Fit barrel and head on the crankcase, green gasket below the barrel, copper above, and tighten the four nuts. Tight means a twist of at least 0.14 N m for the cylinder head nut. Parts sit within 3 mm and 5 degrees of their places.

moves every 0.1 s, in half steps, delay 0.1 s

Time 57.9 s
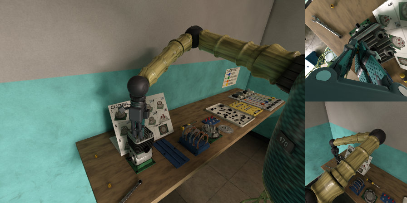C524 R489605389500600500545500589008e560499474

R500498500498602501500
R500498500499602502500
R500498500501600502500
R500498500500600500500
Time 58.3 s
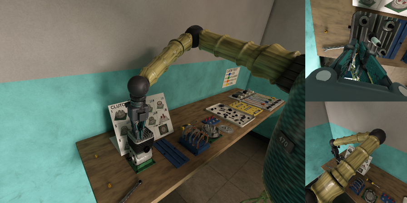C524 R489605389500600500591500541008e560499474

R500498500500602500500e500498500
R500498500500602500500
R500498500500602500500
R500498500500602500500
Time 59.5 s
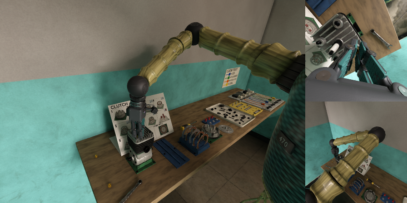C524 R489605389500600500457500410008e559495472

R500498500501600502500
R500498500498602501500
R500498500500602500500
R500498500500600500500e499494498
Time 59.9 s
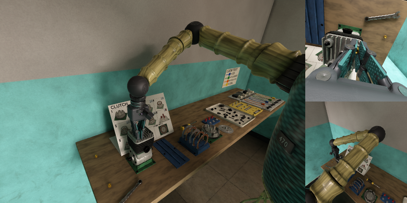C524 R489605389500600500406500466008e559494472

R500498500500602500500
R500498500500592500500
R500498500500566500500
R500498500501540502500e502502501
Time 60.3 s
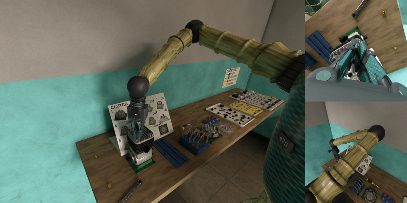C524 R489605389500600500403500526008e558493471

R500498500501518502500
hold
R500498500500500500500
hold
hold
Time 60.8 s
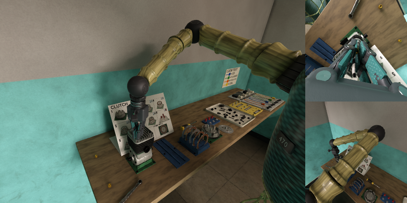C524 R489605389500600500408500538008e559493471

R500498500500500500510
hold
hold
hold
hold
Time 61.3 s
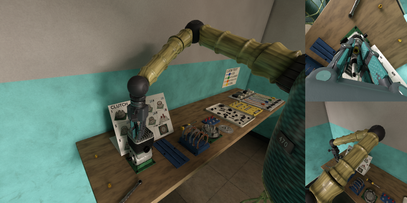C524 R489605389500600500408500538018e559493471

hold
R500496500500480500500
R500494500500440500500
R499492498500412500500
R501492498500402500500
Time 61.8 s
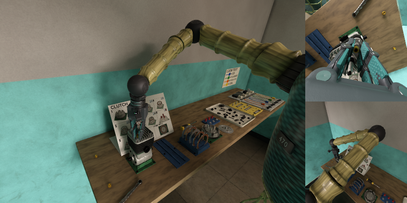C524 R489604389500600500400500509018e559493471

R501494498500400500500e504508505
R499496498500400500500
R500498500501400502500
R500500500502400501500
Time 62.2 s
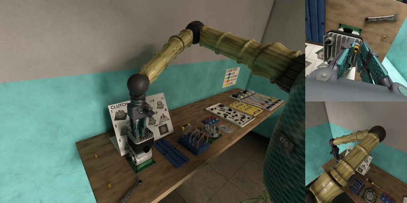C524 R489603389500600500428499431018e560494472

R499500498502400499500e502510506
R499498498500400500500
R500500500500400500500
R500500500502400499500
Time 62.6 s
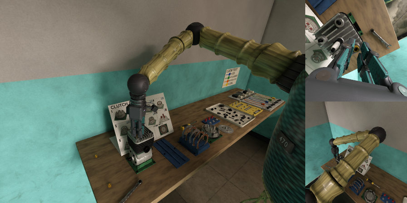C524 R489603389500600500497500400018e560495473

R499500498502400499500e498508501
R499500496500400500500
R501500498500402500500
R502498499500400500500
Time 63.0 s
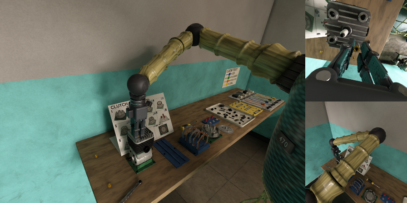C524 R488603389500600500560500420018e560497473

R500498500502400499500e501508504
R499500498502402499500
R499502498500400500500
R499500498500400500500
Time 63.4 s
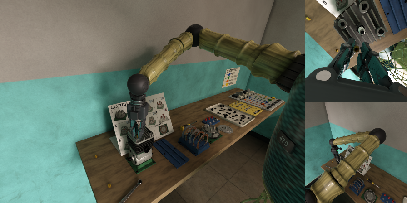C524 R488603389500600500600500493018e560498474

R500498500502400499500e501508502
R500498500502400499500
R499500498500400500500
R499500498500400500500
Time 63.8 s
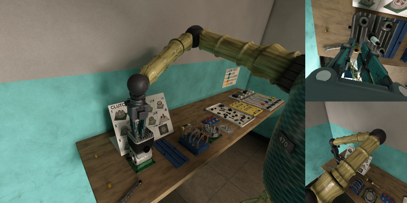C524 R488603389500600500576500565018e560499474

R500500500502400499500e501510504
R500502500502402499500
R500506500500404500500
R499508498500424500500
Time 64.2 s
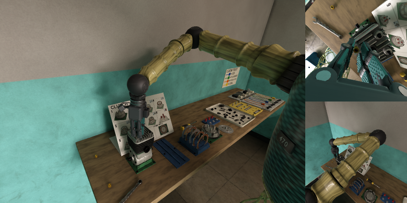C524 R488603389500600500511500599018e560500475

R501508498500448500482
R501504498500474500500
R500502500
hold
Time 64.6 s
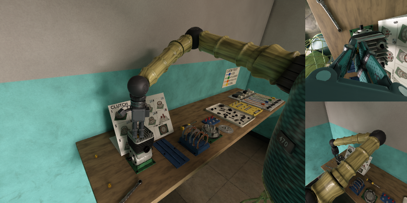C524 R489605389500600500487500599008e560501475

hold
hold
R498500499500544500500
R498500499500586500500
R498500499500600500500e501504502
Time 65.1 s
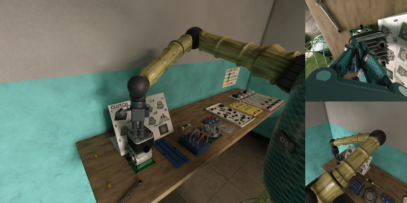C524 R489605389500600500509500600008e560500474

R498500499500602500500
R498500499500602500500
R498500499500602500500
R498500499498602501500
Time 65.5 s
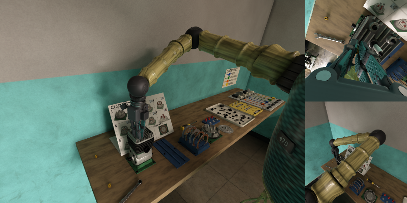C524 R489605389500600500575500566008e560500474

R498500499498602501500e499498498
R498500499500602500500
R498500499501602502500e500500500
R498500499499602502500
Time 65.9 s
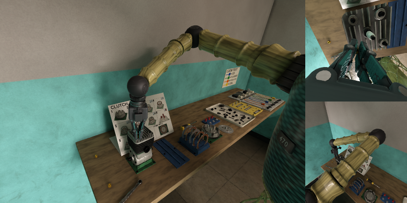C524 R489605389500600500600500496008e560499474

R498500499498602501500
R498500499500602500500
R498500499501602502500e500498500
R498500499501602502500
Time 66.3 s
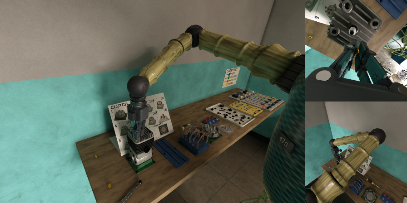C524 R489605389500600500575500434008e559498473

R498500499498602501500
R498500499499602502500
R498500499501600502500e500498500
R498500499500602500500
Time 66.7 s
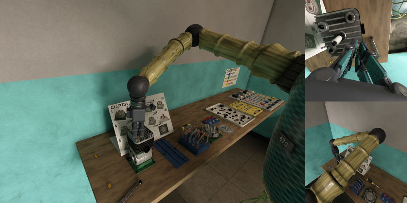C524 R489605389500600500499500400008e559497473

R498500499500602500500
R498500499501602502500
R498500499501602502500e500498500
R498500499498602501500
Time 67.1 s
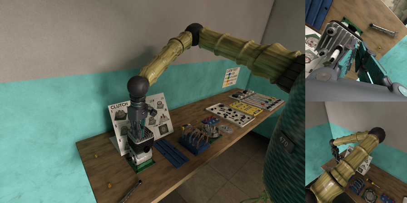C524 R489605389500600500430500429008e559496473

R498500499499602502500
R498500499501602502500
R498500499500602500500
R498500499500586500500e500498500
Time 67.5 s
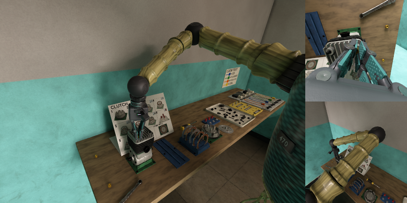C524 R489605389500600500400500498008e559495472

R498500499501564502510
R498500499501540502500
hold
hold
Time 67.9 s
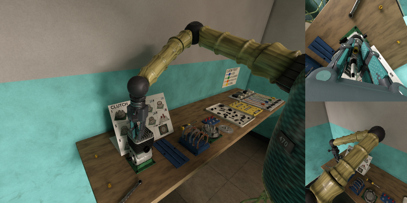C524 R488605389500600500407499538018e558494472

hold
hold
R499496498500458500500
R499492498499416498500
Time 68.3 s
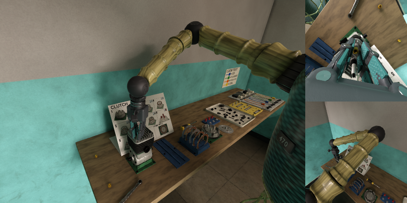C524 R488605389499600500403499526018e559494472

R502492499499402498500e506506507
R500492500500400500500e506510507
R500494500501400502500e506504505
R500498500500398500500
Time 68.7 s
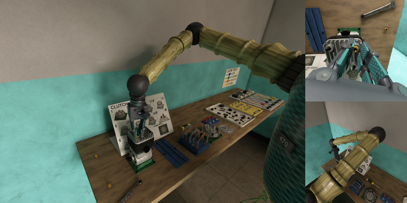C524 R488603389500600500408500461018e559495473

R499500498502400499500e501506504
R499500498502400499500
R499500498500400500500
R500498500500400500500
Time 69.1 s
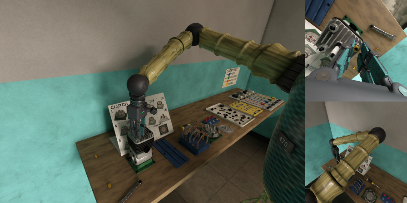C524 R488603389500600500462500408018e560496473

R502498499500400500500e504508505
R501500498500400500500
R500502500500400500500
R500500500502402499500e501506502
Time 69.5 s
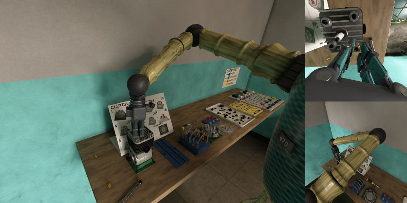C524 R488603389500600500545500411018e560498474

R499498498502402499500
R499500498500400500500
R499500498500400500500
R502500499500400500500e504510505
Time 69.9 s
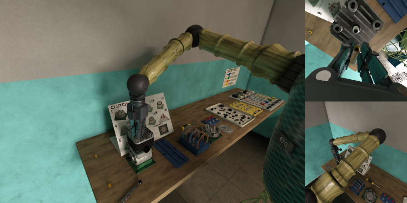C524 R488603389500600500594500467018e560498474

R502498499500400500500
R500500500500400500500
R499500498502400499500
R499500498502400499500e501508504
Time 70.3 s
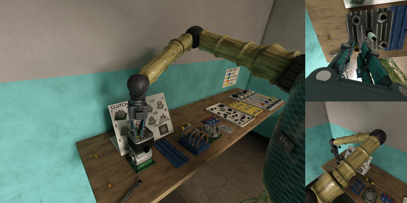C524 R488603389500600500591500542018e560499474

R499498498500400500500
R500500500500400500500
R500502500500400500500
R500504500500400500500
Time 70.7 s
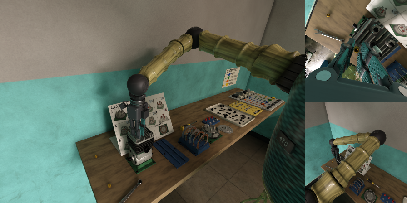C524 R488603389500600500536500593018e560501475

R499506498500416500500e501510504
R499508498502438499482
R500506500502464499500
R500502500500486500500
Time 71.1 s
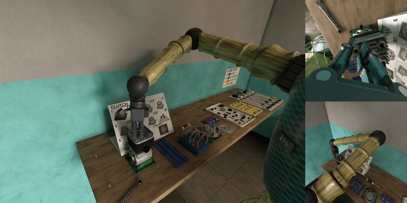C524 R488605389501600500488500599010e560502475

hold
R498500499
hold
hold
R498500499501544502500
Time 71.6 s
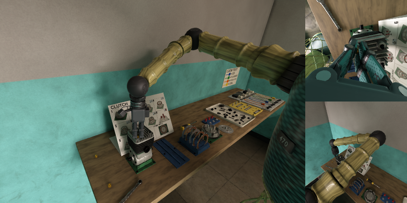C524 R489605389500600500486500599008e560502475

R498500499501588502500
R498500499500600500500e500500500
R498500499499600502500
R498500499501604502500
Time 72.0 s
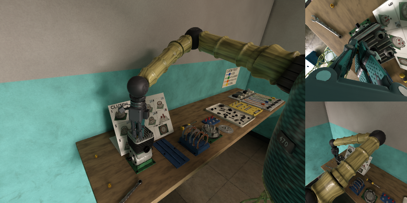C524 R489605389500600500545500589008e560501475

R498500499500602500500
R498500499498602501500e502498501
R498500499499604502500
R498500499501602502500e501502502
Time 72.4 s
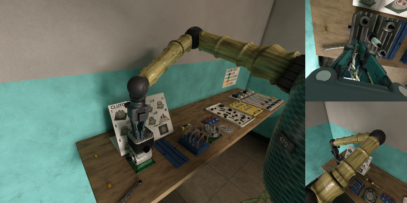C524 R489605389500600500594500533008e560500474

R498500499500602500500
R498500499498604501500
R498500499499602502500
R498500499501602502500
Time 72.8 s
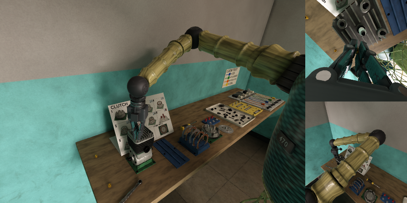C524 R489605389500600500591500458008e560500474

R498500499500602500500e501502502
R498500499498604501500
R498500499501602502500
R498500499501602502500
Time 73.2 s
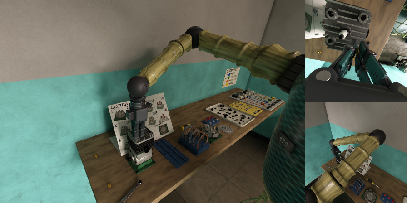C524 R489605389500600500545500411008e560500474

R498500499501602502500
R498500499501602502500e500500500
R498500499501602502500
R498500499501602502500
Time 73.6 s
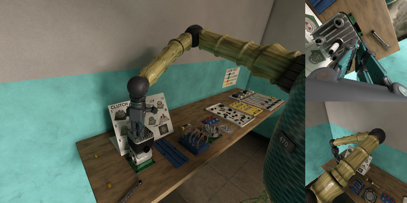C524 R489605389500600500461500408008e559499473

R498500499501602502500
R498500499501604502500e500498500
R498500499501602502500
R498500499499602502500
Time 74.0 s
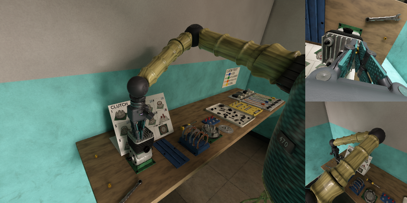C524 R489605389501600500408501461008e559498473

R498500499499602502500
R498500499501588502500
R498500499500564500510e500500500
R498500499500538500500
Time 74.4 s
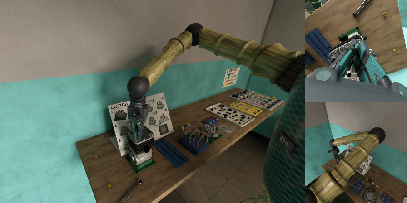C524 R489605389500600500404500528008e559497473

R498498499501516502500
hold
hold
hold
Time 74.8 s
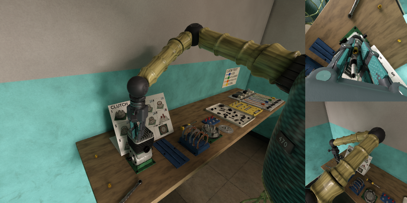C524 R488605389500600500408500538018e559497473

hold
R500496500500458500500
R499494498500416500500
R501492498502400499500e504504505
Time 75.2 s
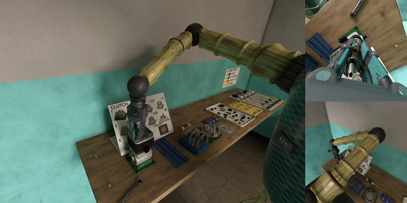C524 R488604389499600500400499508018e559496473

R501492498502400499500e504506505
R499494498500400500500e503504503
R500498500500400500500
R500500500502400499500
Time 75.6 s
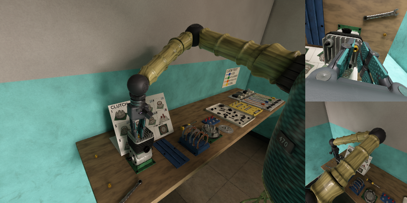C524 R488603389499600500423499436018e560497473

R499500498502400499500e501508504
R499500498500400500500
R500500500500400500500
R500500500502400499500
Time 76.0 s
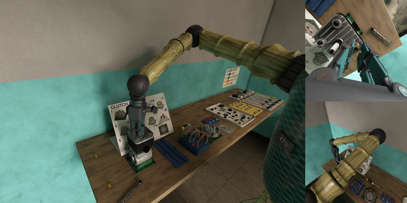C524 R488603389500600500479500402018e560498474

R501500498502400499500e501508504
R501498498500400500500
R500500500500400500500
R500500500500402500500
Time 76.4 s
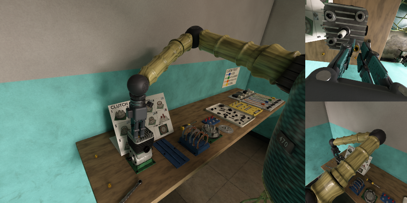C524 R488603389500600500553500415018e560499474

R499500498502400499500
R499498498502398499500e501508502
R500498500500400500500
R500500500500400500500
